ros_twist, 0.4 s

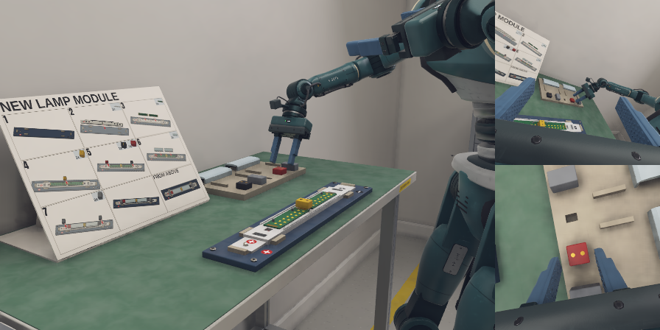R 442 -281 904, 24 41 -88, 86 -51 0, 46. L 311 284 1226, 53 -84 -7, -77 -51 38, 110. Base. Camera 484 1054 1197, 4 -97 -23, -100 -4 0

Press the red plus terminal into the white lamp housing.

right_twist: {linear: {x: 0.012, y: 0.020, z: -0.044}, angular: {x: -0.02, y: 0.00, z: 0.00}}
right_gripper: {position: 0.046}
left_twist: {linear: {x: 0.000, y: 0.000, z: 0.000}, angular: {x: 0.00, y: 0.00, z: 0.00}}
left_gripper: {position: 0.110}
cmd_vel: {linear: {x: 0.000, y: 0.000}, angular: {z: 0.000}}
